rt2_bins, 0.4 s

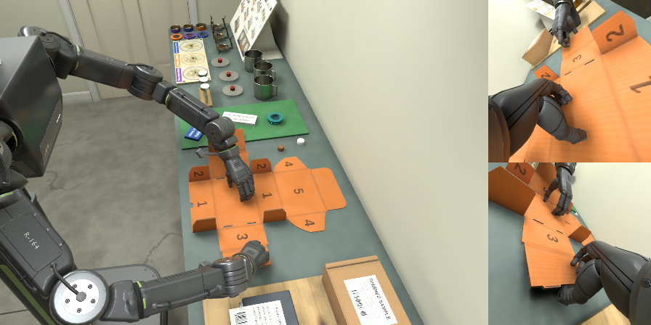R 567 -224 10, 12 17 -98, 54 81 21, 18, tips 14 18 90, 14 61 92, 5 36 63, -8 34 56, -18 33 50. L 556 24 14, 1 -1 -100, -46 89 -1, 56, tips 12 -2 104, 17 -71 105, 4 -71 105, -10 -74 102, -23 -74 92. Base. Camera 493 -759 889, 8 72 -69, 99 -13 -2

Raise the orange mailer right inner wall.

0 127 150 157 128 128 128 198 128 128 128 128 128 128 128 128 128 128 128 128 128 128 128 128 128 128 128 128 128 83 128 128 128 128 128 128 128 128 128 128 128 128 128 128 128 128 128 128
